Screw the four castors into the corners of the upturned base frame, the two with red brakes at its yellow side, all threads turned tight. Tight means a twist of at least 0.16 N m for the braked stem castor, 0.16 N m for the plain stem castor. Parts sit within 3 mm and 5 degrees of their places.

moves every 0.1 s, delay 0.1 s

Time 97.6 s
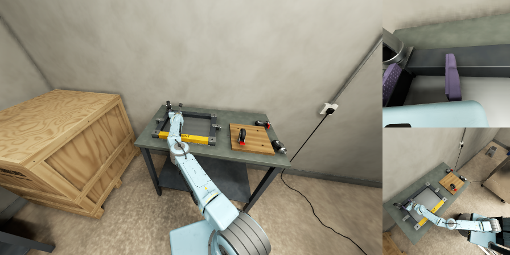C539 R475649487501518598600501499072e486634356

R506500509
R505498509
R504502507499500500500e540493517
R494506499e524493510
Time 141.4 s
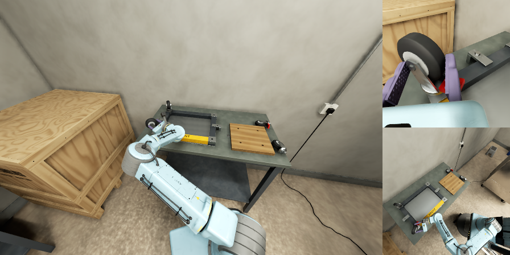C540 R441631425426502567565480573056e453598320

R500502500
R500502500
R500503499
R500504499
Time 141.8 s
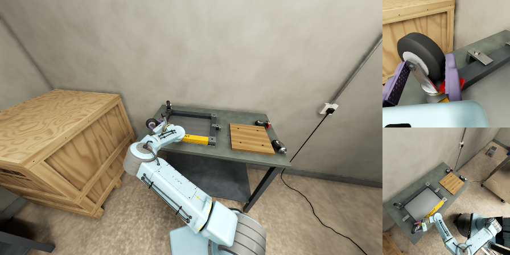C540 R441632425426502567565480573056e454599321

R500505500
R500505500
R500504500
R502503500
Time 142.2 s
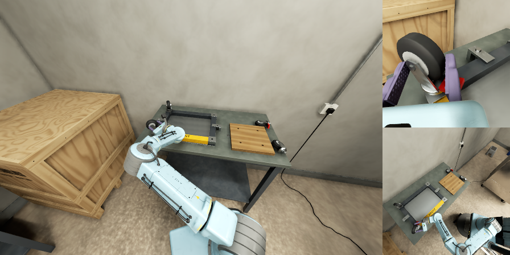C540 R440634425425502567565480573056e453600322

R502504500
hold
hold
R501502500500500499511
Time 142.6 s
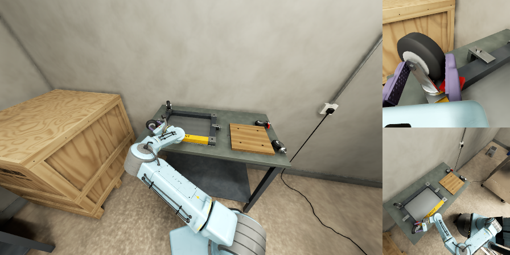C539 R440635425425501567565481573056e453601322

R501500500500500500500
R502499501
R504498500499500500500
R510500493495501497500
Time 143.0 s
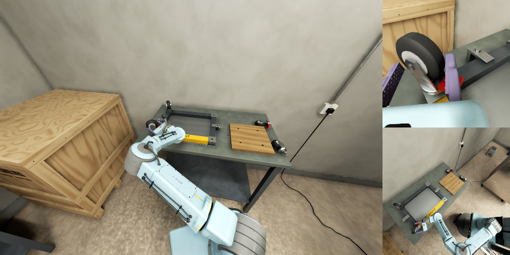C539 R441634425425501567565481573067e454600322

R515500487490502494460e496488488
R510499487484503490460e492490482
R504499492478505487460e493487480
R501499495476506486460e497484483
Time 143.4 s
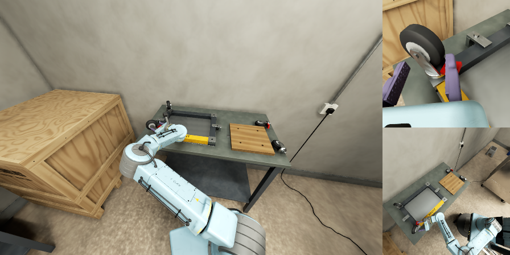C540 R446635421429521567566487574051e452597318

R501498496477507486460e500484488
R500498496477508486470e501485491
R500499495478509486500e502487494
R502498495478509485500e503490498
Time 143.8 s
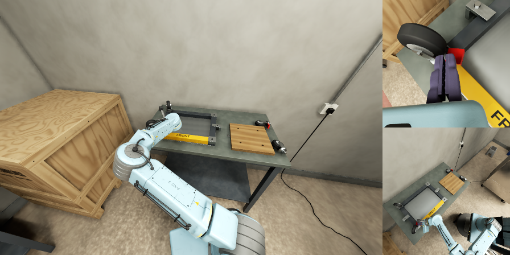C539 R446633419444556561573498568000e452590312

R501497494478510484500e504493502
R501496493477511483500e506495507
R496496489482510486500
R485497482491505493500
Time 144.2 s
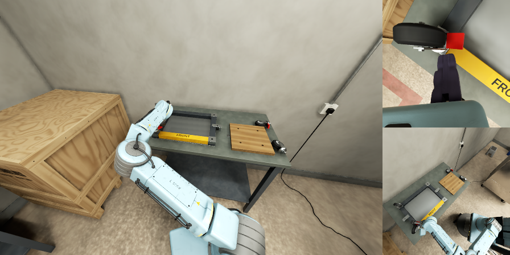C540 R446632416469584545582501557000e453586313

R472499482
R466499492
R467500508
R472499520
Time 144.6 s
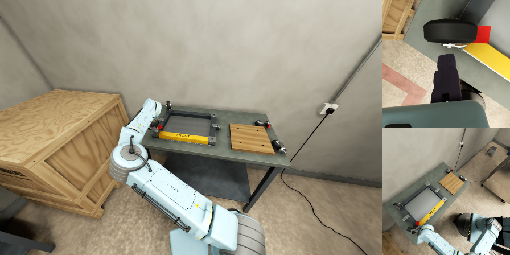C539 R434631412473587542584500555000e451587309

R484499529
R496499535
R510500534
R523501527
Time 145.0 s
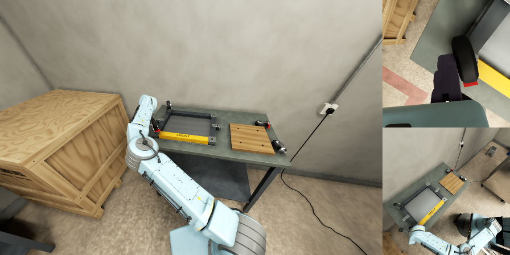C540 R429630424473587542584500555000e457592322

R532501516
R536502503e501495498
R533502489
R526503477
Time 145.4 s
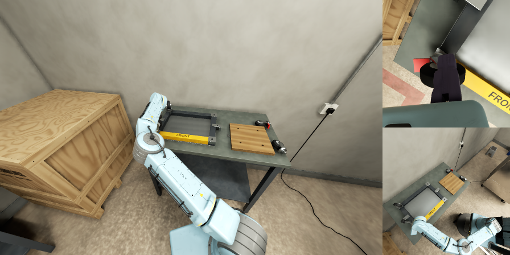C540 R442631429472587542584500555000e461591328

R513502468
R499501464
R486501468
R475500476
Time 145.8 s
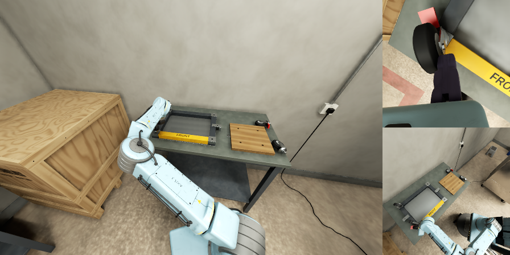C540 R446632416472586542584500555000e455586315

R467500488
R464499501e495512501
R469499515
R477499527
